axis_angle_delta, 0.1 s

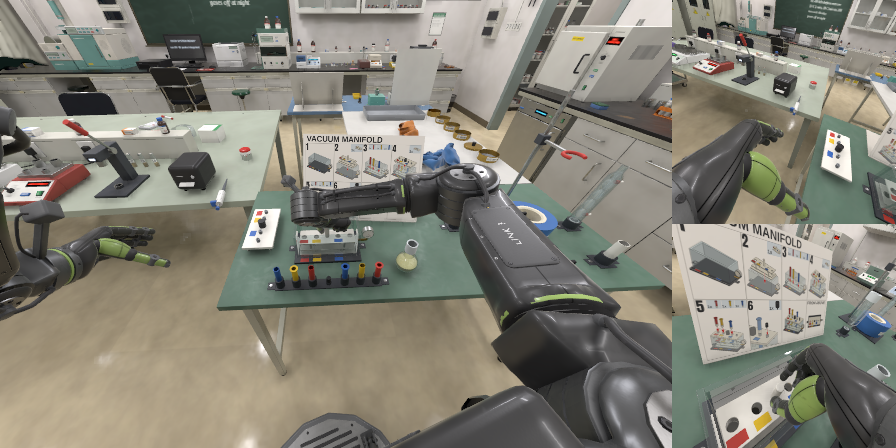R 582 -165 93, 32 8 -94, 35 -93 4, 14, tips 16 26 124, 15 68 126, 6 43 73, -10 40 66, -22 39 59. L 530 233 199, 31 -64 -71, -90 -44 0, 96, tips 15 12 123, 21 -106 124, 4 -106 125, -13 -107 122, -28 -104 102. Base. Head -19 42. Camera 103 -27 556, 70 -24 -67, -32 -95 0

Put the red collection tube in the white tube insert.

right position: 0.0 0.0 2.8; rotation: 0.02 0.12 0.99 0.5; thumb: 0.0 0.0 0.0; index: 0.0 0.0 0.0; middle: 0.0 0.0 0.0; ring: 0.0 0.0 0.0; little: 0.0 0.0 0.0
left position: 0.0 0.0 0.0; thumb: 0.0 0.0 0.0; index: 0.0 0.0 0.0; middle: 0.0 0.0 0.0
base: 0.0 0.0 0.0
